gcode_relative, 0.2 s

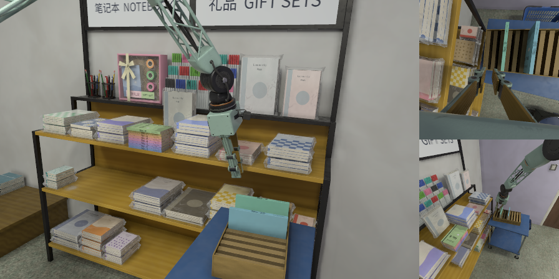R 961 162 216, 29 7 -95, -59 -77 -23, 21. Base. Camera 543 -752 590, 31 92 -26, 95 -31 4

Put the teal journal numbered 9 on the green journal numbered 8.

G91 G1 X27.8 Y-37.3 Z-10.1 A-1.8 B7.4 C1.3 S20.7
M100 (base) 0.0 0.0 0.1
